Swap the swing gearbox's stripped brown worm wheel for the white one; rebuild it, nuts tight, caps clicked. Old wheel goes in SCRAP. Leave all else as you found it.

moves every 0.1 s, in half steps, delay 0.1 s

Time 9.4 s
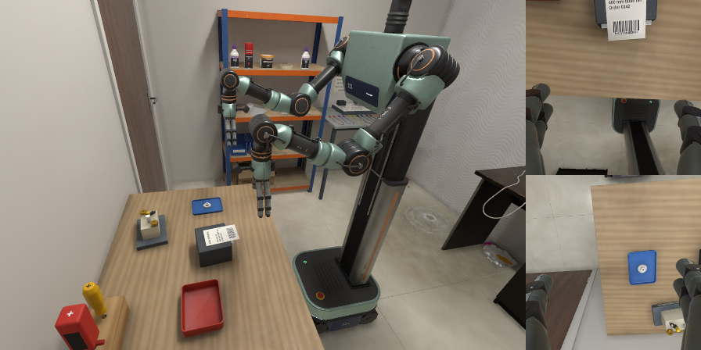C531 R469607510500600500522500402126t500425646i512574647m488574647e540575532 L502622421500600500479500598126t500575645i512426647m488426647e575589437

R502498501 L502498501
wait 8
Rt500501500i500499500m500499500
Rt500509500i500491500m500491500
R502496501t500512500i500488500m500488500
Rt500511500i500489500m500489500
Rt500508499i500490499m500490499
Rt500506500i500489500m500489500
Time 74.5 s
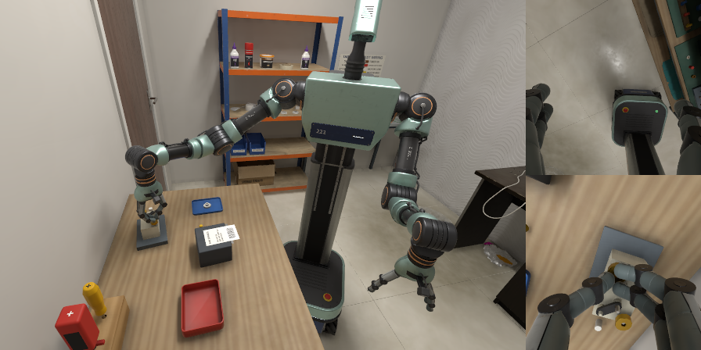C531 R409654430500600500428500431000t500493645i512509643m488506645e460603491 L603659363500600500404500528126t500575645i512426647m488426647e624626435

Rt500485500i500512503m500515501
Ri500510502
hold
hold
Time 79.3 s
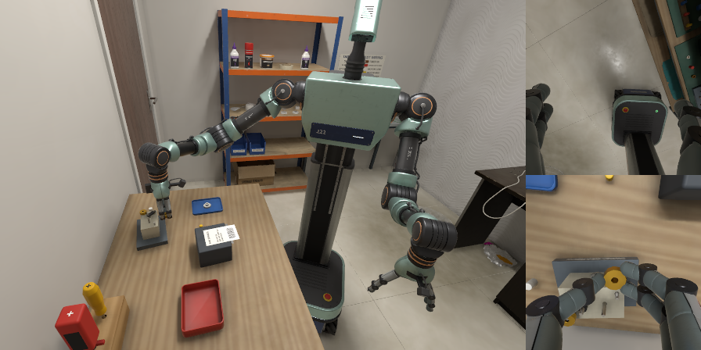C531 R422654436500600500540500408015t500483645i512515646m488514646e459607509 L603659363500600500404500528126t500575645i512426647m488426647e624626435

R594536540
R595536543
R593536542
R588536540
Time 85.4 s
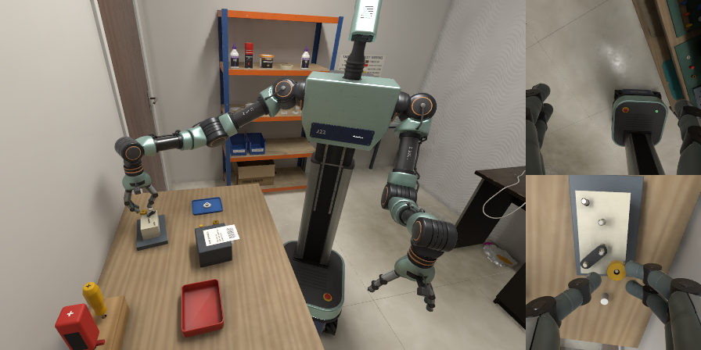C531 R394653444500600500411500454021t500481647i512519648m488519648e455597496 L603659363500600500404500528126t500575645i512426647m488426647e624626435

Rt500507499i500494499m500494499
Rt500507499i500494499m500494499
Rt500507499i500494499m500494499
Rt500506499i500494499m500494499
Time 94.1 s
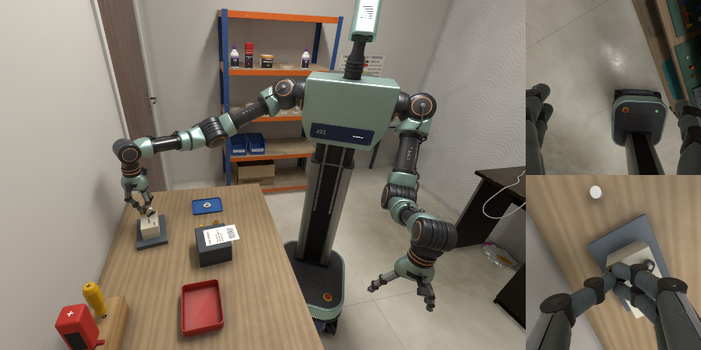C531 R392654443501600500600499493000t500494645i512507646m488506645e455595492 L602659363500600500404500528126t500575645i512426647m488426647e624626435

R506494506500610500500
R506496506500618500500
R506498506500616500500
R507496505500620500500
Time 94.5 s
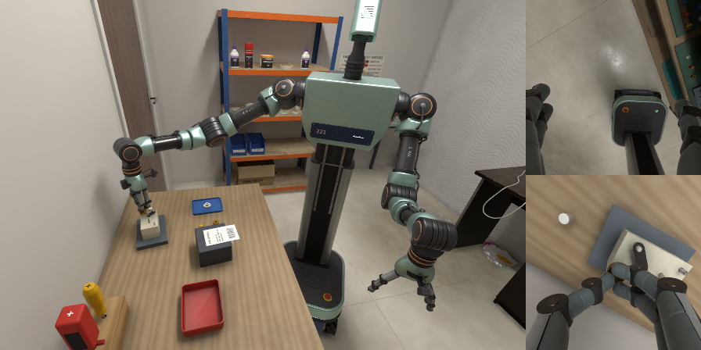C531 R392654444500600500564500423000t500493644i512506646m488506645e455596494 L603659363500600500404500528126t500575645i512426647m488426647e624626435

R508496503500620500500
R508496503500618500500
R508496503500618500500
R508496501500616500500
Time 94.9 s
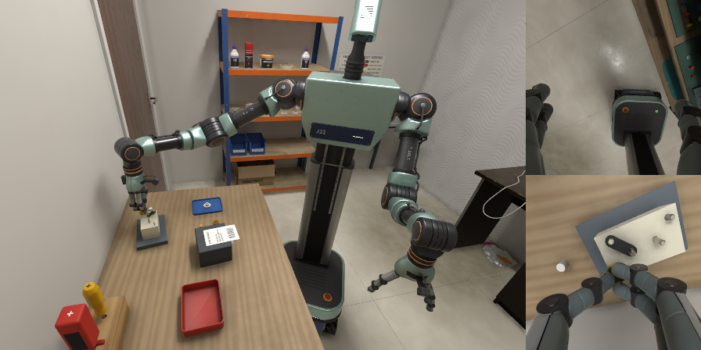C531 R393654444500600500484500401000t500492644i512506646m488506645e455597496 L603659363500600500404500528126t500575645i512426647m488426647e624626435

R508498501500618500500
R506498500500618500500
R507498498500616500500
R505496498500620500500
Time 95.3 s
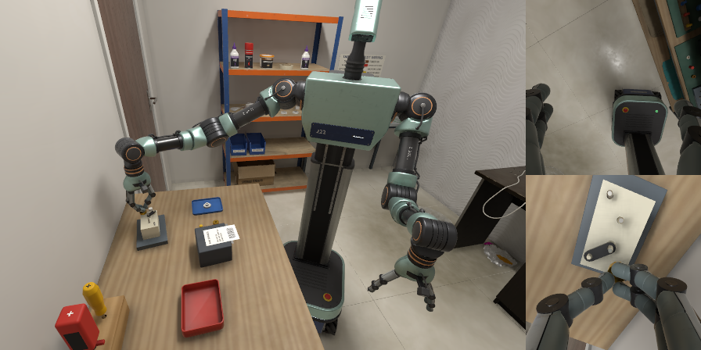C531 R394654444500600500416500446000t500492644i512506646m488506645e455597496 L603659363500600500404500528126t500575645i512426647m488426647e624626435

R505496498500620500500
R503496497500618500500
R503498497500618500500
R501498496499620502500
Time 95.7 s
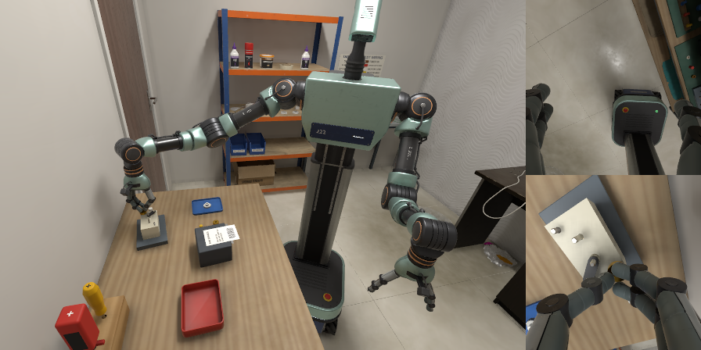C531 R394654443501600500404500529000t500492644i512506646m488506645e455597494 L603659363500600500404500528126t500575645i512426647m488426647e624626435

R501498498499622502500
R501496498500624500500
R498496499500622500500
R498496499500624500500
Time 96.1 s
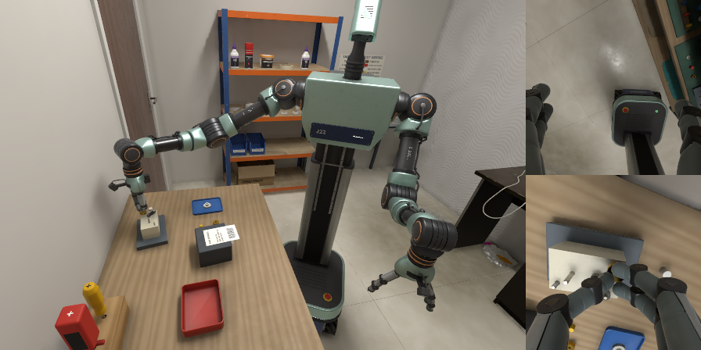C531 R394654442500600500461500592000t500492644i512506646m488506645e455596493 L603659363500600500404500528126t500575645i512426647m488426647e624626435

R497498501500624500500
R499498504500622500500
R499498504500606500500
R501498503499560502500
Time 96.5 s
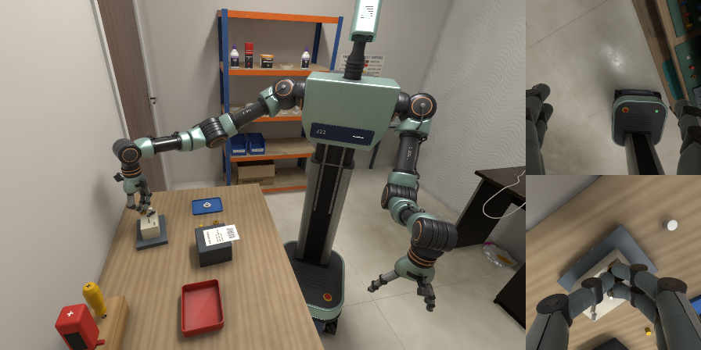C531 R393654442501600500544500590000t500492644i512506646m488506645e455596492 L603659363500600500404500528126t500575645i512426647m488426647e624626435

hold
R503496503
hold
hold
R506506502500454500500
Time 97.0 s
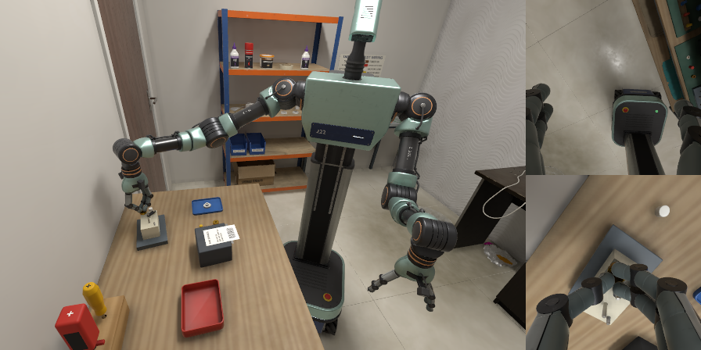C531 R392654442500600500551500586000t500492644i512506646m488506645e455596492 L603659363500600500404500528126t500575645i512426647m488426647e624626435

R508514501500406500500
R510512501500380500500
R511508500500376500500
R508508501500378500500t500501500
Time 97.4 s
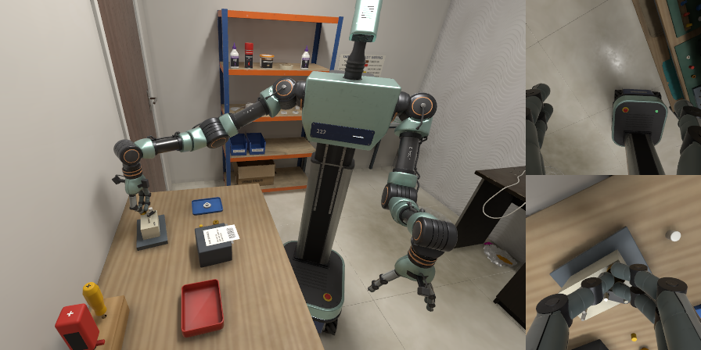C531 R393655443500600500489500599000t500492645i512506645m488506645e456597493 L603659363500600500404500528126t500575645i512426647m488426647e624626435

R508508501501376498500
R510508501501376498500
R509508503501376498500t500502500
R509508505501378498500i500499500
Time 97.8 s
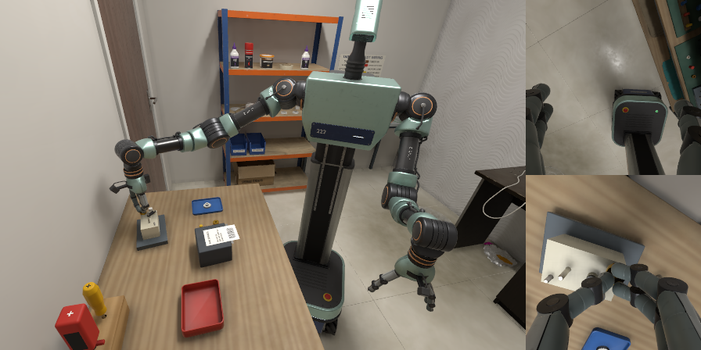C531 R394655443499600500416499555000t500493645i512507645m488506645e455597494 L603659363500600500404500528126t500575645i512426647m488426647e624626435

R507508505501380498500
R506508506501380498500t500499500
R506508506501380498500
R504508506501384498500t500499499
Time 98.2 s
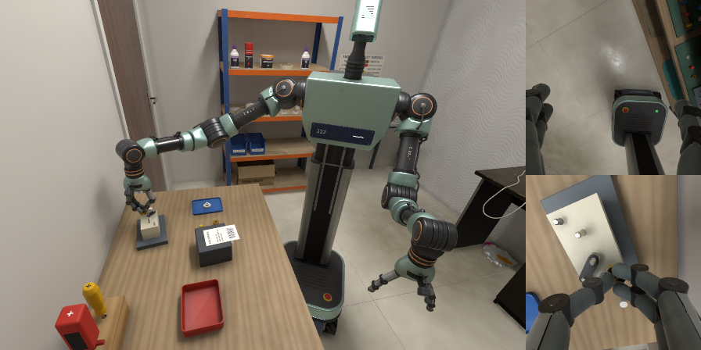C531 R394655444499600500404499471000t500493645i512507645m488506645e455597495 L603659363500600500404500528126t500575645i512426647m488426647e624626435

R504508506501382498500
R504508506501382498500
R502508505501382498500
R502508505502384501500
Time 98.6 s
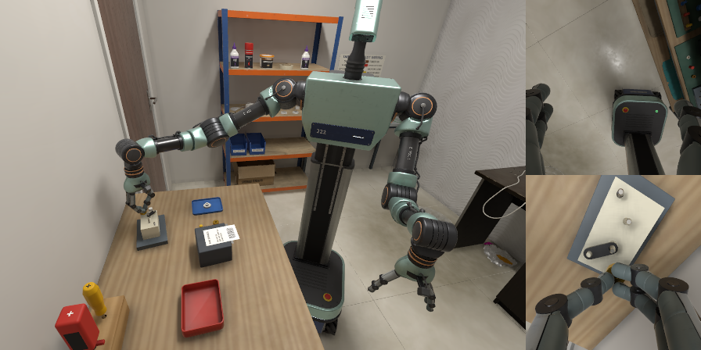C531 R393655444500600499458499409000t500492644i512506645m488506644e455597495 L603659363500600500404500528126t500575645i512426647m488426647e624626435

R501508504502384501500
R501508504503384499500
R501508504501382498500
R499508502500382500500
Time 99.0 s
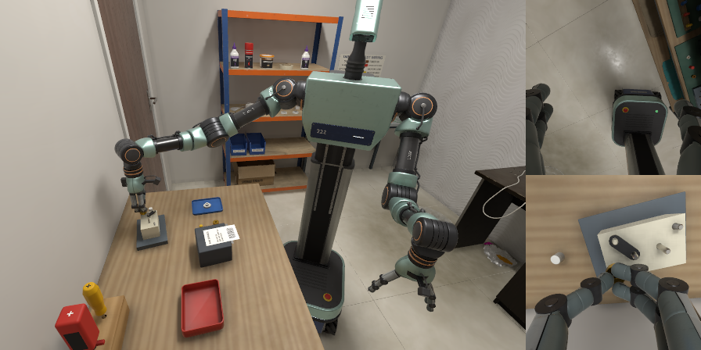C531 R393655444500600500540500408000t500492644i512506644m488506644e455596494 L603659363500600500404500528126t500575645i512426647m488426647e624626435

R499508502502382501500
R500504500502384501500
R500496500502384501500
R500490500500402500500t500501501
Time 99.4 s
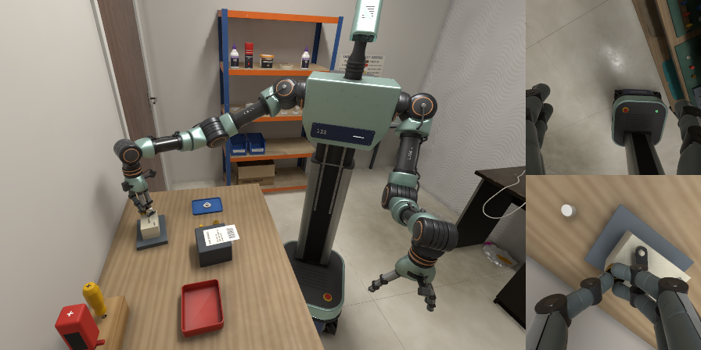C531 R392655443500600500595500469000t500492644i512506645m488506644e455596492 L603659363500600500404500528126t500575645i512426647m488426647e624626435

R501488503499486502500t500502501
R504490506499570502500
R506494506500608500500
R507496505500618500500t500500499
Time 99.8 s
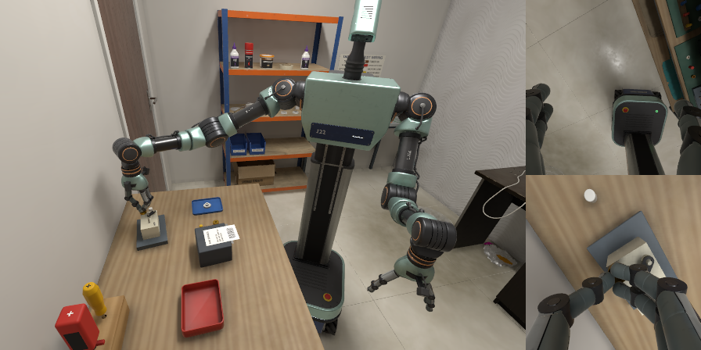C531 R392654444500600500593500464000t500493645i512506645m488506645e455596494 L603659363500600500404500528126t500575645i512426647m488426647e624626435

R507496505500616500500t500499500
R507498505500618500500
R507498505500618500500
R508498503500618500500
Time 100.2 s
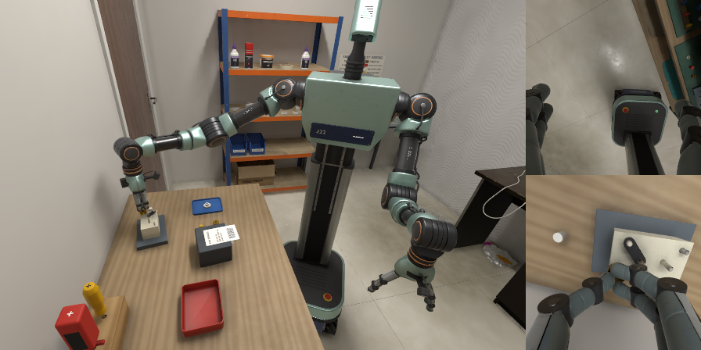C531 R393654444500600500536500407000t500493645i512506645m488506645e455596495 L603659363500600500404500528126t500575645i512426647m488426647e624626435

R508496503500618500500
R508496501498618499500
R509496499499620502500
R506498500500616500500
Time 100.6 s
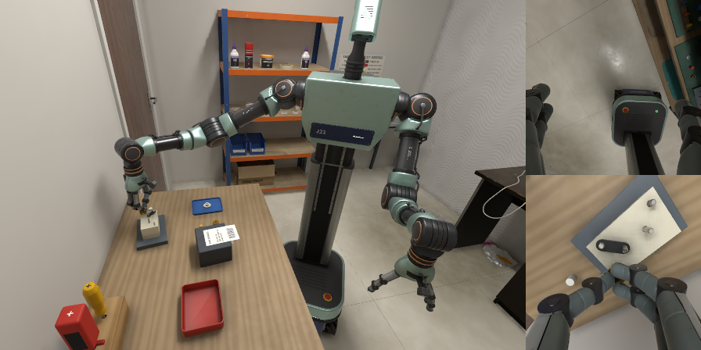C531 R394654444500600500454500411000t500492645i512506645m488506645e455597496 L603659363500600500404500528126t500575645i512426647m488426647e624626435

R507498498500618500500
R505496498500618500500
R505496498500620500500
R503496497500618500500
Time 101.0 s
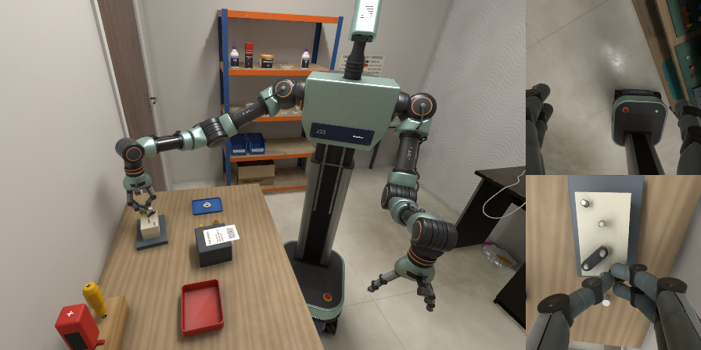C531 R394654444500600500403500476000t500492645i512506645m488506645e455597495 L603659363500600500404500528126t500575645i512426647m488426647e624626435

R503498497500620500500
R501498496500622500500
R501498498500622500500
R499496497499624502500
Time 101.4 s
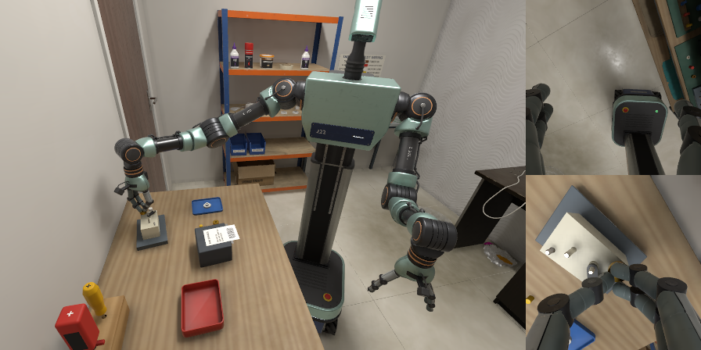C531 R394654443501600500419501559000t500492645i512506645m488506645e455597494 L603659363500600500404500528126t500575645i512426647m488426647e624626435

R498496499499622502500
R500496500500622500500
R499498502500626500500
R499498502500622500500
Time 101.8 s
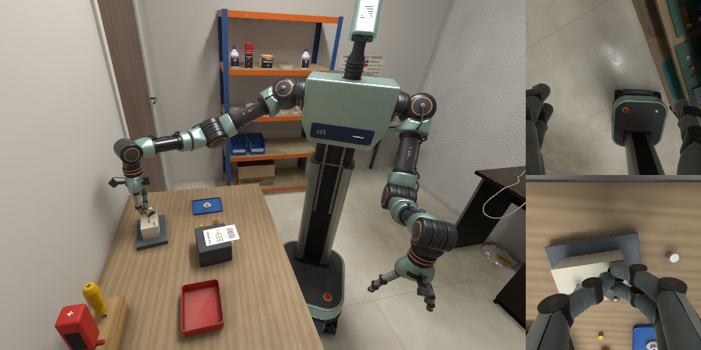C531 R393654442500600500493500600000t500492645i512506645m488506645e455596492 L603659363500600500404500528126t500575645i512426647m488426647e624626435

R499498504500606500500
R501498504500560500500
hold
hold
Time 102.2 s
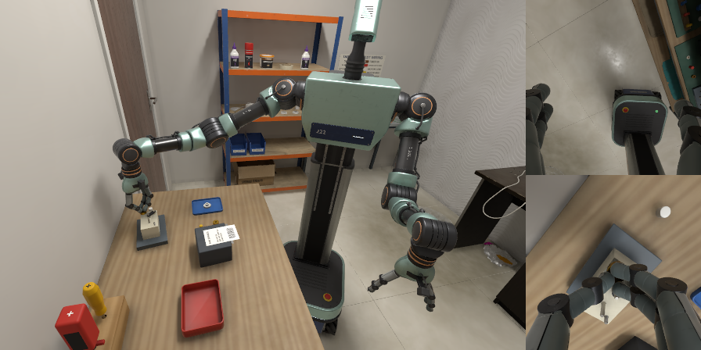C531 R393654442500600500552500586000t500492645i512506645m488506645e455596492 L603659363500600500404500528126t500575645i512426647m488426647e624626435

hold
R504504501500452500500
R506512500500406500500
R508510501500380500500
